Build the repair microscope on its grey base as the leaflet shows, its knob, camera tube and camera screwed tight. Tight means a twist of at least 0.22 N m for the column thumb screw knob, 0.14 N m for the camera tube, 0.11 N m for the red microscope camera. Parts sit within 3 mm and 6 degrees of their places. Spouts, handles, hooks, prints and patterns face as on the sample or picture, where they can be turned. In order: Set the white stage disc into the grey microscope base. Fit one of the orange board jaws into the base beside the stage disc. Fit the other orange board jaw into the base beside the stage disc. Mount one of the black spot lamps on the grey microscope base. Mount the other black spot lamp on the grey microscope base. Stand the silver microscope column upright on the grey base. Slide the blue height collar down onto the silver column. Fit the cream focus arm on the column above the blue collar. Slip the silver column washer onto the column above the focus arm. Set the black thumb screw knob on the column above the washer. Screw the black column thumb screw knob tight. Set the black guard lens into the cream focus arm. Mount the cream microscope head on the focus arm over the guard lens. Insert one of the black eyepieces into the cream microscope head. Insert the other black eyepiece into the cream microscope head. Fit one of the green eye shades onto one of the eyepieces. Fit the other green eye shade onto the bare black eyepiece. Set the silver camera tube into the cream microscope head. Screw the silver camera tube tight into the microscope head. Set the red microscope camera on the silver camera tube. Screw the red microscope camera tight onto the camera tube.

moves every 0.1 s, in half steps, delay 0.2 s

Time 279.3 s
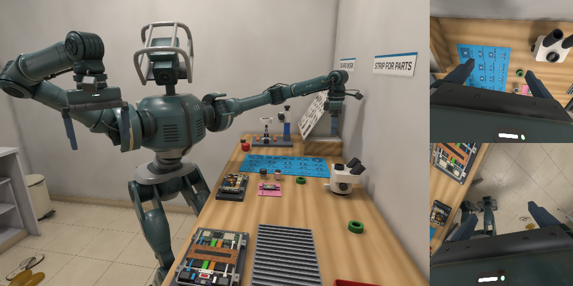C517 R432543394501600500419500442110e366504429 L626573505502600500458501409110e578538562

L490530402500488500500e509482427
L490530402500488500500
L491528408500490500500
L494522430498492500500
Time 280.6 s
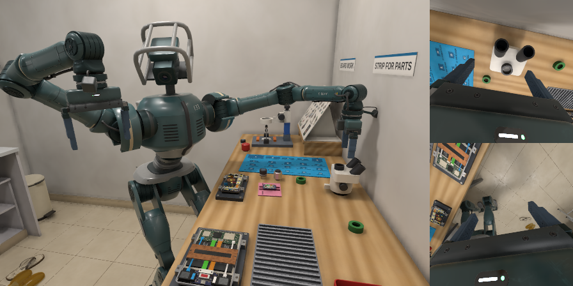C517 R432543394501600500419500442110e366504429 L623584470500600500471500404110e581534532

hold
hold
L500500502
L499500504
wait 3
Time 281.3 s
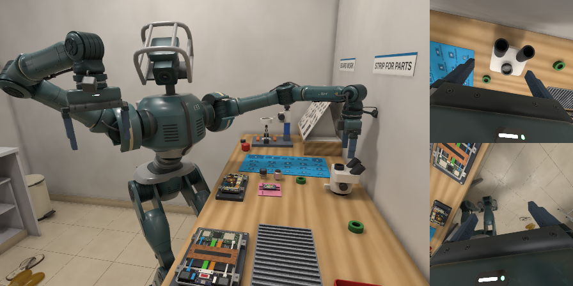C517 R432543394501600500419500442110e366504429 L623584470500600500471500404110e581534533

L487502486
L476508472
L476528474
L487550486
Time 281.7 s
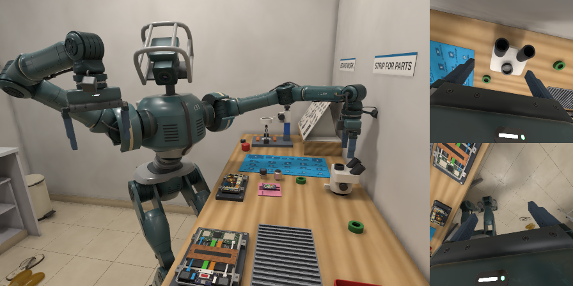C517 R432543394501600500419500442110e366504429 L622584469500600500471500404110e581534533

L497562496
L500562498
L500556500
L500548500
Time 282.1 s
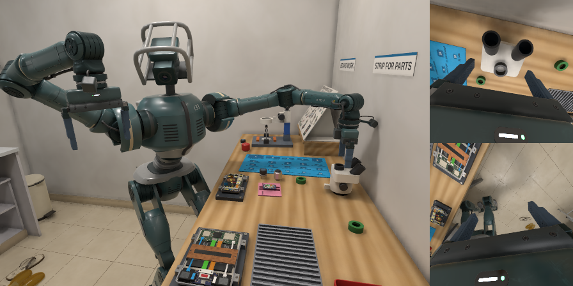C517 R432543394501600500419500442110e366504429 L619593466500600500471500404110e582537531

L500536500
L500526500e498502502
L500514500
hold
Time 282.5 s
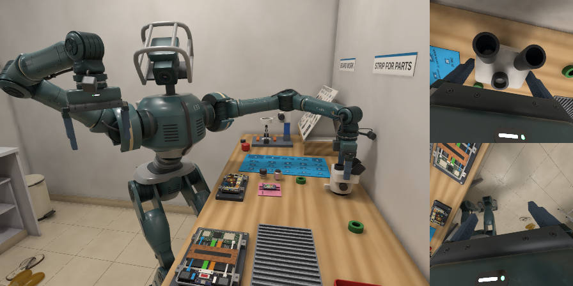C517 R432543394501600500419500442110e366504429 L619603465500600500471500404110e582541531

hold
hold
L500500500500500500460
L500500500500500500460
L500500500500500500460
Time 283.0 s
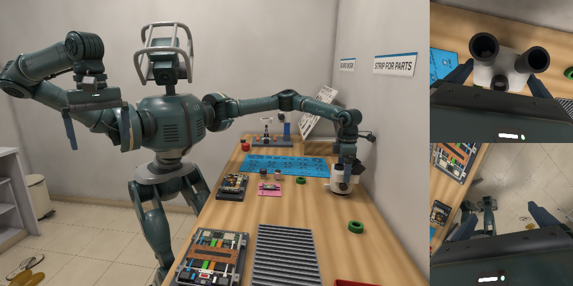C517 R432543394501600500419500442110e366504429 L619605465500600500471500404110e582541531

L500500502500500500490
L500500502500500500490
L500500502500500500490
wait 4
L500482502
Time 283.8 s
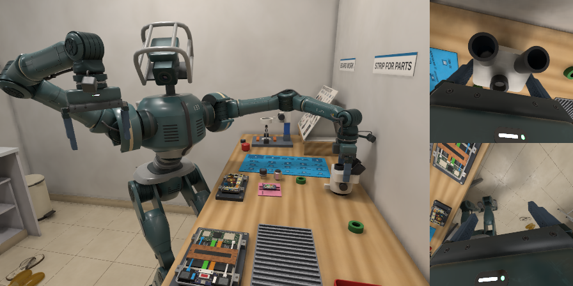C517 R432543394501600500419500442110e366504429 L619605465500600500471500404102e582541531

L500460502
L494426501
L484400501
L473392506
L463392508
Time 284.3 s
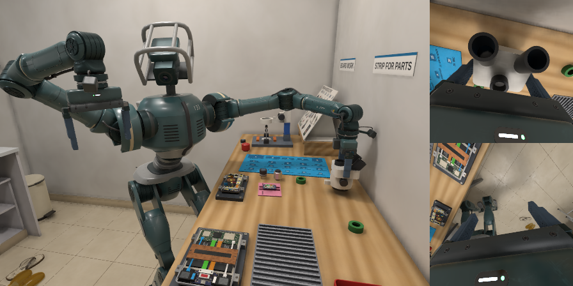C517 R432543394500600500419500442110e366504429 L618598466500600500471500404102e582539532

L457394511
L455394509e489460517
L457396511e487458515
L459400511
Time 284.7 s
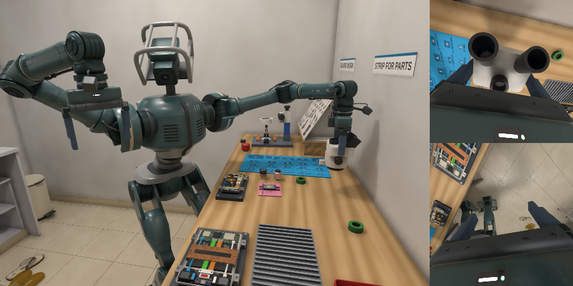C517 R432543394500600500419500442110e366504429 L611577468500600500471500404102e581532536

L467418507
L477440505
L488466502
hold
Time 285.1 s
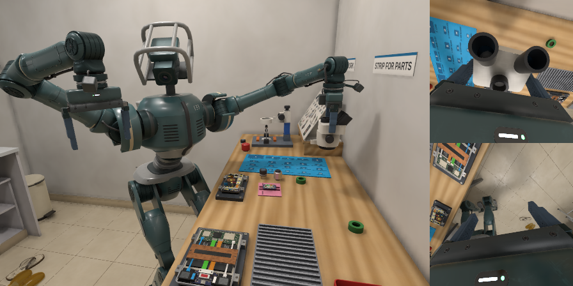C517 R432543394500600500419500442110e366504429 L603558470500600500471500404102e578524538

hold
hold
B498501503
B493504511
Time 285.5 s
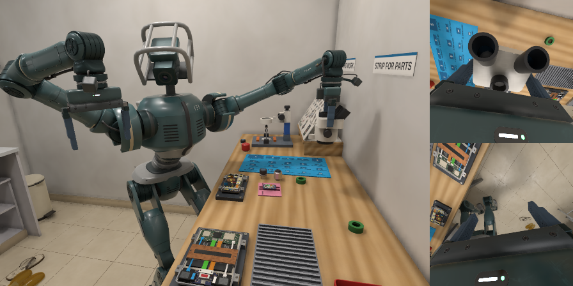C517 R432543394500600500419500442110e366504429 L602555470500600500471500404102e578523538

B486508523
B479511536
B473515548
B467518558
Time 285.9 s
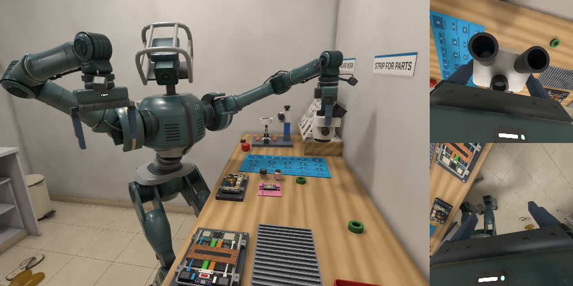C517 R437543397501600500421500438110e369504429 L603555481500600500475500403102e577523545

B462520566
B457521572
B455522576
B454523579
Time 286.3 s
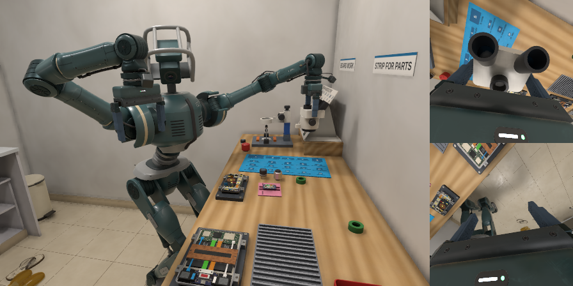C517 R455543413500600500433500425110e381504432 L604555524500600500493500400102e568523579

B454523580
B454523578
B457522574
B461520568
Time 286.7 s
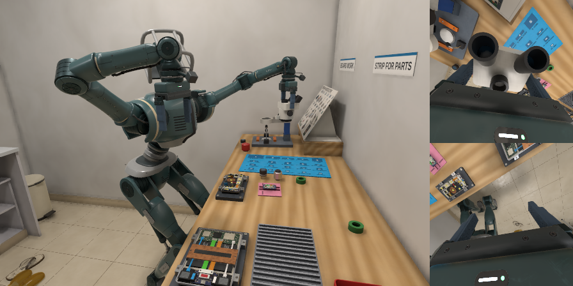C517 R473543438500600500452500412110e397504439 L593555581500600500516500401102e545523625

B465518560
B470516551
B477513540
B484509528
